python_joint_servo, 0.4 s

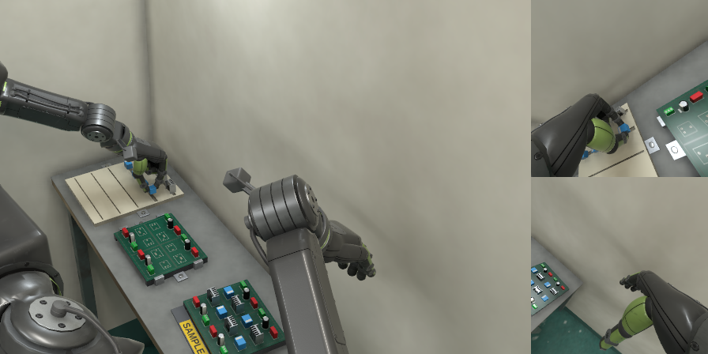R joints 65 67 -38 131 -111 98 -127, 411 -268 309, 0 0 -100, 100 0 0, 96, tips 15 -12 123, 21 106 124, 4 106 125, -13 107 122, -28 104 102. L joints 75 63 -100 91 57 -35 40, 540 353 49, 0 0 -100, -99 11 0, 2, tips 15 -34 124, 16 -58 125, 6 -44 64, -10 -41 57, -22 -41 52. Torso joints 451. Base. Camera -88 -646 940, 57 57 -59, 73 -68 6
right.servo_j([1.133, 1.161, -0.667, 2.293, -1.933, 1.703, -2.217])
right.gripper.move(0.096)
right.move_thumb(0.015, -0.012, 0.123)
right.move_index(0.021, 0.106, 0.124)
right.move_middle(0.004, 0.106, 0.125)
right.move_ring(-0.013, 0.107, 0.122)
right.move_little(-0.028, 0.104, 0.102)
left.servo_j([1.306, 1.104, -1.744, 1.585, 0.996, -0.609, 0.703])
left.gripper.move(0.002)
left.move_thumb(0.015, -0.034, 0.124)
left.move_index(0.016, -0.058, 0.125)
left.move_middle(0.006, -0.044, 0.064)
left.move_ring(-0.010, -0.041, 0.057)
left.move_little(-0.022, -0.041, 0.052)
torso.move(0.451)
base.move(0.000, 0.000, 0.000)

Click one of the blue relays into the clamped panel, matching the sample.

right.servo_j([1.133, 1.161, -0.667, 2.292, -1.934, 1.702, -2.217])
left.servo_j([1.275, 1.129, -1.725, 1.910, 0.705, -0.807, 1.058])
left.gripper.move(0.000)
left.move_thumb(0.017, -0.051, 0.118)
left.move_index(0.019, -0.043, 0.119)
left.move_middle(0.006, -0.045, 0.063)
left.move_ring(-0.010, -0.044, 0.056)
left.move_little(-0.021, -0.042, 0.051)
